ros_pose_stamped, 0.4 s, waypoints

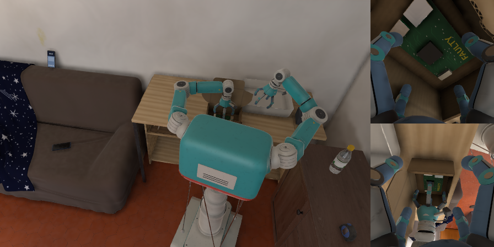R 498 -100 220, 0 31 -95, -87 48 15, 100, tips 0 -57 123, 57 0 123, 0 56 123, -56 0 123. L 464 118 69, 0 0 -100, -97 -24 0, 101, tips 0 57 122, 57 0 122, 0 -58 122, -60 0 122. Base. Camera -801 -102 1155, 67 27 -69, 39 -92 2
right_pose: {position: {x: 0.4983, y: -0.0996, z: 0.2200}, orientation: {x: -0.494, y: 0.855, z: 0.134, w: 0.079}}
right_gripper: {position: 0.0999}
right_thumb: {thumb_x: 0.0000, thumb_y: -0.0569, thumb_z: 0.1230}
right_index: {index_x: 0.0567, index_y: 0.0000, index_z: 0.1232}
right_middle: {middle_x: 0.0000, middle_y: 0.0565, middle_z: 0.1231}
right_ring: {ring_x: -0.0565, ring_y: 0.0000, ring_z: 0.1231}
left_pose: {position: {x: 0.4644, y: 0.1179, z: 0.0688}, orientation: {x: -0.788, y: 0.616, z: -0.002, w: 0.001}}
left_gripper: {position: 0.1013}
left_thumb: {thumb_x: 0.0000, thumb_y: 0.0570, thumb_z: 0.1224}
left_index: {index_x: 0.0569, index_y: 0.0000, index_z: 0.1224}
left_middle: {middle_x: 0.0000, middle_y: -0.0577, middle_z: 0.1221}
left_ring: {ring_x: -0.0596, ring_y: 0.0000, ring_z: 0.1217}
base: {forward: 0.0000, left: 0.0000, turn_left: 0.000}

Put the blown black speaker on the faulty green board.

right_pose: {position: {x: 0.4984, y: -0.0996, z: 0.2199}, orientation: {x: -0.494, y: 0.855, z: 0.134, w: 0.080}}
right_gripper: {position: 0.1003}
right_thumb: {thumb_x: 0.0000, thumb_y: -0.0571, thumb_z: 0.1230}
right_index: {index_x: 0.0571, index_y: 0.0000, index_z: 0.1230}
right_middle: {middle_x: 0.0000, middle_y: 0.0568, middle_z: 0.1230}
right_ring: {ring_x: -0.0568, ring_y: 0.0000, ring_z: 0.1230}
left_pose: {position: {x: 0.4364, y: 0.1755, z: 0.1135}, orientation: {x: -0.877, y: 0.480, z: -0.002, w: 0.002}}
left_gripper: {position: 0.0969}
left_thumb: {thumb_x: 0.0000, thumb_y: 0.0552, thumb_z: 0.1231}
left_index: {index_x: 0.0551, index_y: 0.0000, index_z: 0.1231}
left_middle: {middle_x: 0.0000, middle_y: -0.0555, middle_z: 0.1231}
left_ring: {ring_x: -0.0553, ring_y: 0.0000, ring_z: 0.1234}
